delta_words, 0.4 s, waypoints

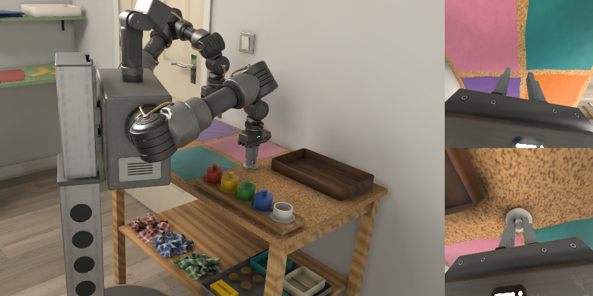R 146 661 1566, 0 100 1, -74 0 -67, 17. L 2 546 1745, 0 100 0, -89 0 -45, 34. Base. Camera 687, 2 36 93, 100 -6 0

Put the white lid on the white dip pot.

R up 12 close 3 L right 0 B500500500
